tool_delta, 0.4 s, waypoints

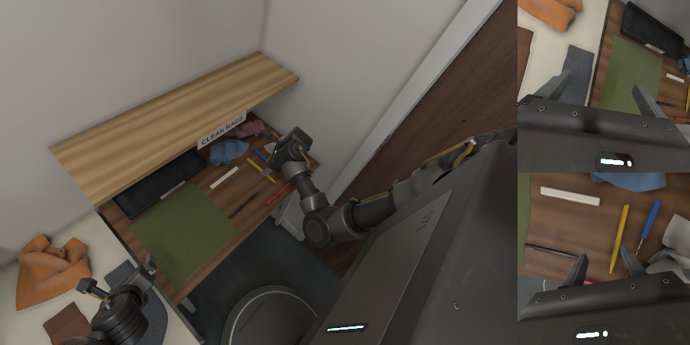R 132 778 564, -36 92 12, 32 0 95, 59. L -239 716 138, -28 79 54, 66 -26 71, 110. Camera 868, 11 82 56, 99 -13 0

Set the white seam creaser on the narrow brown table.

R487500530 L482492525500500500500
